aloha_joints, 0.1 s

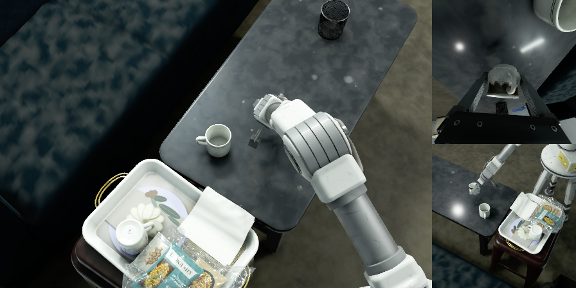R joints -21 65 -15 84 -26 11 91, 668 62 75, 44 -19 -88, 70 68 21, 69. Torso joints 31. Camera 19 337 1268, 44 -8 -89, -20 -98 -1
[-0.372, 1.133, -0.263, 1.459, -0.460, 0.190, 1.594, 0.86, 0.031]

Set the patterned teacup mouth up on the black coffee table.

[-0.632, 1.310, -0.595, 1.433, -0.473, 0.080, 1.707, 0.74, 0.031]
